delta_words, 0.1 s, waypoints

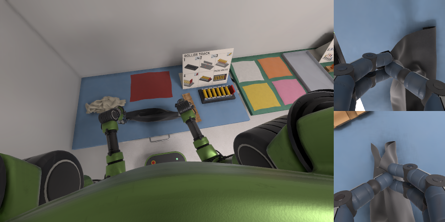R 102 875 380, 0 100 0, -2 0 -100, 0, tips 0 -4 141, 12 6 144, -12 5 144. L -304 843 311, 0 100 0, 8 0 100, 0, tips 0 3 141, 12 -5 144, -12 -5 143. Base. Head -9 66. Camera 1764, 0 91 41, 100 0 0

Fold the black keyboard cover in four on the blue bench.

R right 7 down 33 near 39 ccw 2t500519488i500483492m500484492 L right 6 down 49 near 43 tipaway 0t500482489i500516492m500515492 B500500500 E502499
